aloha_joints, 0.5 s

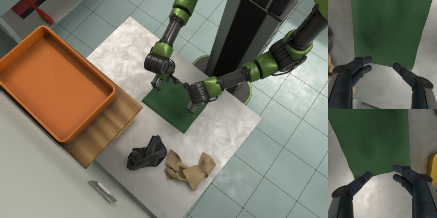R joints -16 -8 90 11 -108 20, 363 -128 890, 20 1 -98, 98 -7 20, 46, tips 0 -32 146, 12 31 147, -12 31 147. L joints -29 -6 88 15 -105 32, 352 58 888, 22 0 -98, -97 -5 -22, 46, tips 0 32 146, 12 -31 147, -12 -31 147. Torso joints 842. Base. Camera 729 210 2141, -21 -19 -96, -66 75 0
[-0.499, -0.106, 1.534, 0.259, -1.828, 0.558, 0.36, 0.000, 0.032, 0.146, 0.012, -0.031, 0.147, -0.012, -0.031, 0.147, -0.274, -0.144, 1.576, 0.191, -1.890, 0.355, 0.37, 0.000, -0.032, 0.146, 0.012, 0.031, 0.147, -0.012, 0.031, 0.147, 0.842, 0.000, 0.000, 0.000]

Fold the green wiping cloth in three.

[-0.491, -0.090, 1.516, 0.265, -1.838, 0.560, 0.37, 0.000, 0.032, 0.145, 0.012, -0.031, 0.147, -0.012, -0.031, 0.147, -0.312, -0.131, 1.557, 0.118, -1.899, 0.272, 0.37, 0.000, -0.032, 0.146, 0.012, 0.031, 0.147, -0.012, 0.031, 0.147, 0.842, 0.000, 0.000, 0.000]
